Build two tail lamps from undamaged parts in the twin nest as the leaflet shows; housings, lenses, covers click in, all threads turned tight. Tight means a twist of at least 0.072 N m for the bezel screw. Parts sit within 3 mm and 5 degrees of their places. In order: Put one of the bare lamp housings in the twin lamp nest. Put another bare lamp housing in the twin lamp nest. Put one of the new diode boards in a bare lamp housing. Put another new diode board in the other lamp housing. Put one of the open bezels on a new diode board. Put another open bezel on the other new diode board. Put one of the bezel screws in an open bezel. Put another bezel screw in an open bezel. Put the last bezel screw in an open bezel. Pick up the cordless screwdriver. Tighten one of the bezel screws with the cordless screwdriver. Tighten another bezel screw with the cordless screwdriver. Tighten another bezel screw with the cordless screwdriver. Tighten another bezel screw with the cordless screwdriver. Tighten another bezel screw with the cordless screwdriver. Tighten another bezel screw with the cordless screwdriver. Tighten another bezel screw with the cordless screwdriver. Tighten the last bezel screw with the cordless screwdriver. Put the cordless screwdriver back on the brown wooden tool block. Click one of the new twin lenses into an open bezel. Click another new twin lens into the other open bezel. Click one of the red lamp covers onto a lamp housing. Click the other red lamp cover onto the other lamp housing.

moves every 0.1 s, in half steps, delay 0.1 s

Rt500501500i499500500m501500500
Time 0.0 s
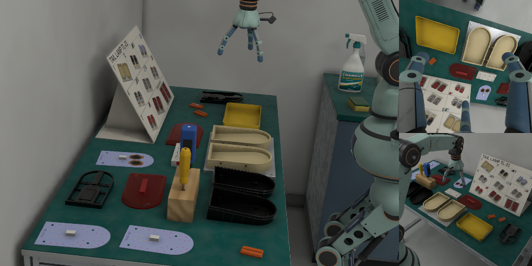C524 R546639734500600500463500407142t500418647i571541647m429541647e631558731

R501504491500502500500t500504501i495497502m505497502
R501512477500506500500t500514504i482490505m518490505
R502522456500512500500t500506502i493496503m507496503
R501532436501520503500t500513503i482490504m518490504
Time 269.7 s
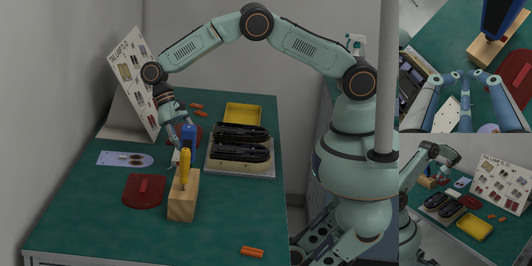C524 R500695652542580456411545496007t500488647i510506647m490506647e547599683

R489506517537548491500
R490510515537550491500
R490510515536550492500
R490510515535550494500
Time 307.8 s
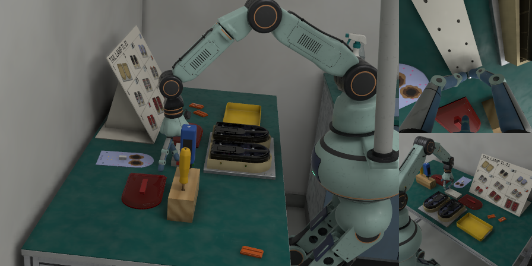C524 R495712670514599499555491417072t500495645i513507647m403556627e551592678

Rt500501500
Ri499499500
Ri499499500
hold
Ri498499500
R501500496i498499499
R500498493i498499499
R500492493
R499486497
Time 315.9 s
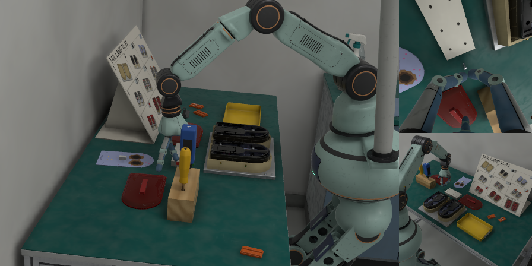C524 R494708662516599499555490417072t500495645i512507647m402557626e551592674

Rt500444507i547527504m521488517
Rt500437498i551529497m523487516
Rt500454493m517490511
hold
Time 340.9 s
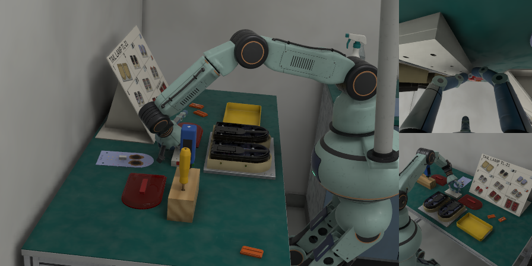C524 R494713696530567568429468563076t500497644i519511648m402557626e542617668

hold
hold
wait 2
Ri499500500
hold
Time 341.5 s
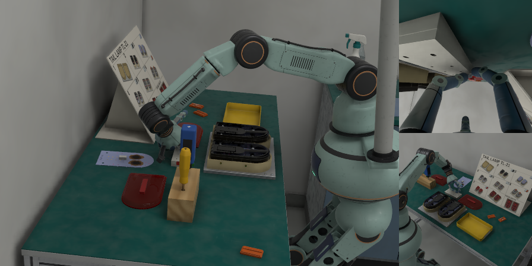C524 R494713696530567568429468563076t500497644i519511648m402557626e542617668

hold
hold
Ri499499500
hold
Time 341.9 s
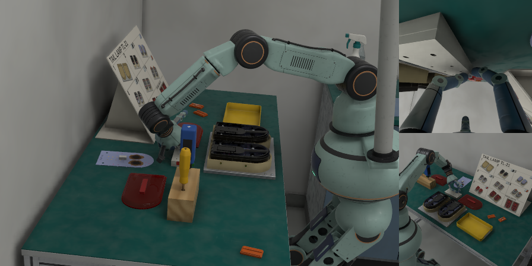C524 R494713696530567568429468563076t500497644i519511648m402557626e542617668

R500500500m500500499
R500498500
R500494500i499499500m501500500
R500488500m499500499
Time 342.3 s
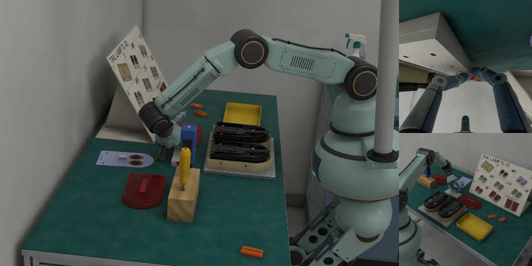C524 R494712696530567568429468563074t500497644i518511649m405555629e542617668

R500486500m499500500
R500486500i499499500
R503486499m499501500
R508490498m499501499
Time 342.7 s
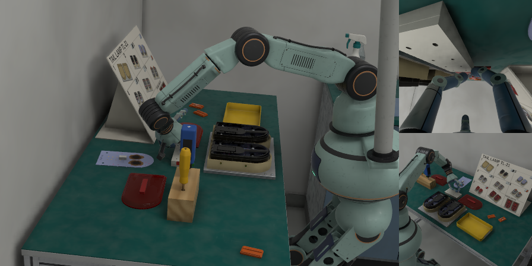C524 R494709696530567568429468563074t500496644i518510649m404555628e543614668

R513494499i498498499
R513496499
R508498498i498499499
Ri498499499
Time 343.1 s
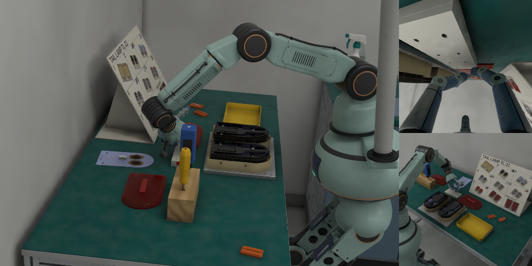C524 R496708696530566568429468563075t500496645i518510649m403556628e544611668

R503500499
hold
hold
hold
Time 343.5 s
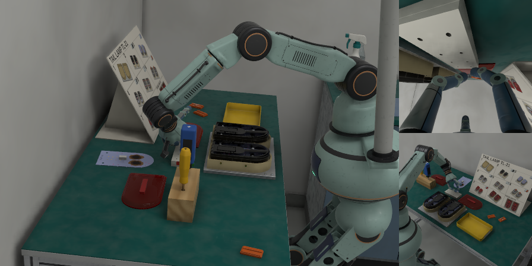C524 R497708696530567568429468563075t500496645i517510648m403556627e544611668

R501500498496498499500
R502498497491494499500
R504496498489492498500
R504496498488490500500
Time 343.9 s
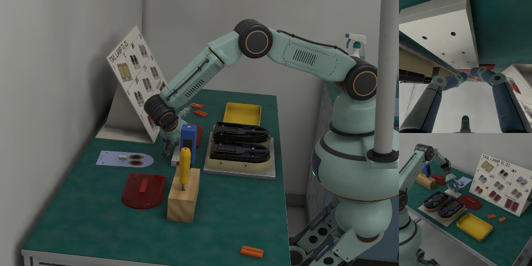C524 R497708695528570566427472562075t500496645i517510648m403556627e545608669

R504496498487490498500
R504494498485490497500t500501499
R505494496482488498500
R505494496482486498500
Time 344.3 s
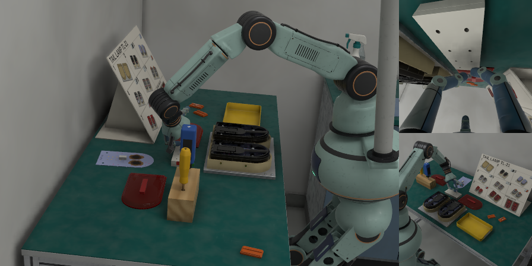C524 R498707694524576560421479558074t500497644i517510648m403556627e547601671

R505494496481484497500
R505494496478484497500
R506494494475482498500
R507494493475480498500
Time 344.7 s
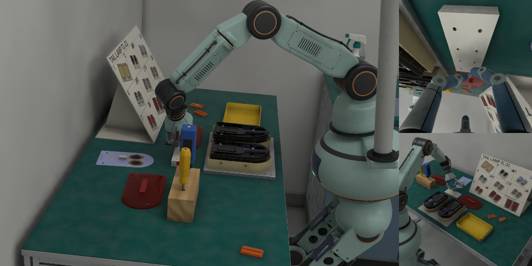C524 R499706693519585549414490550074t500497644i517510648m403556627e551594674

R507494493473480497500
R508496495472478496500
R508498495472476496500
R506498494472476496500
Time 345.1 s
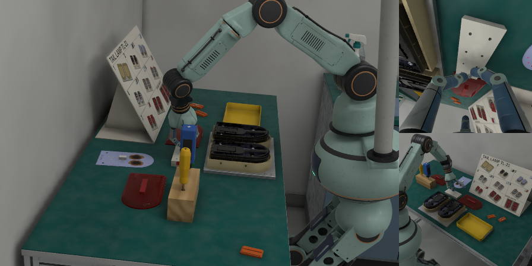C524 R501705691514593534407501536074t500497644i517510648m403556627e554587678

R506498494469478496500
R506498494469478496500
R506502494470478495500
R504502493472478496500
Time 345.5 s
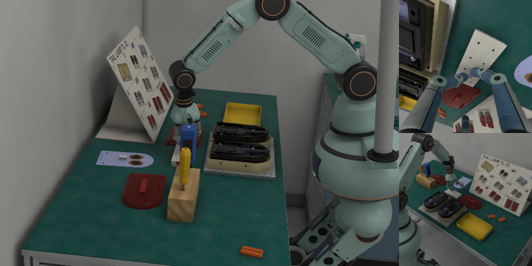C524 R502706689513598515402510518074t500497644i517510648m403556627e557583683

R504502493473478497500
R505502496473478497500
R503504495473480497500
R503504495476482496500
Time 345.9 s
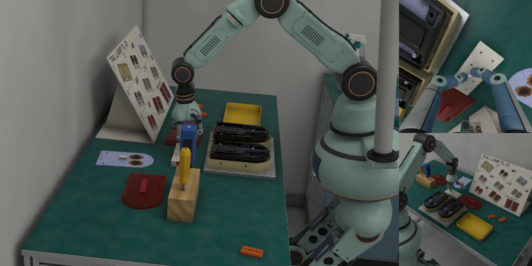C524 R503706687514599497401514500074t500497644i517510648m403556627e557583688

R503504495479484496500
R502504497481486497500
R502504497482488498500
R504504498485488497500
